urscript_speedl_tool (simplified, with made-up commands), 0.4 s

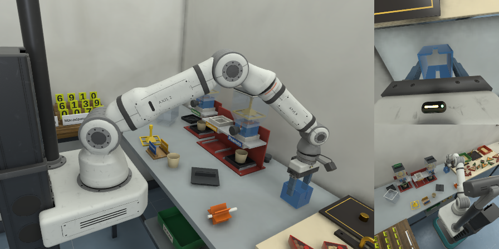R 439 530 754, 0 100 0, -86 0 -51, 71. Base. Camera 585, 3 38 93, 100 -7 0

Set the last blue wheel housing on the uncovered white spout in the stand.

speedl(in_tool([-0.017, 0.025, -0.199, 0.00, 0.00, 0.00]), a=5)
rq_move(113)
set_base([0.000, 0.000, 0.000])
